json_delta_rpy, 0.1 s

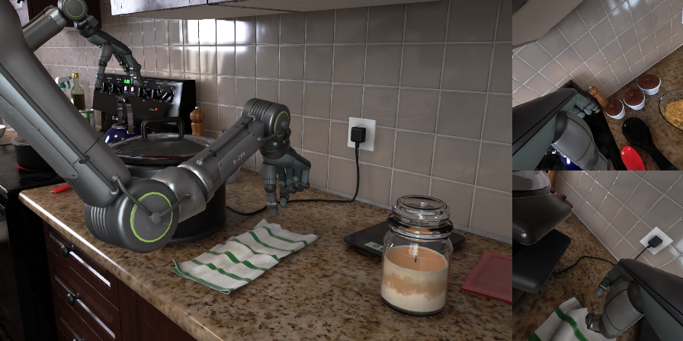R 731 -171 61, 2 1 -100, 92 38 3, 22, tips 18 28 148, 18 83 149, 8 52 88, -12 48 79, -25 47 71. L 688 496 307, 0 0 -100, -100 0 0, 114, tips 18 13 147, 25 -124 148, 5 -124 149, -15 -125 145, -33 -123 122. Camera 37 -846 403, 66 71 -26, 73 -68 0

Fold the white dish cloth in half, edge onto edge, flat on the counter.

{"right": {"position": {"x": -1.3, "y": -0.8, "z": -7.2}, "rotation": {"roll": -1.0, "pitch": 0.5, "yaw": 1.4}}}
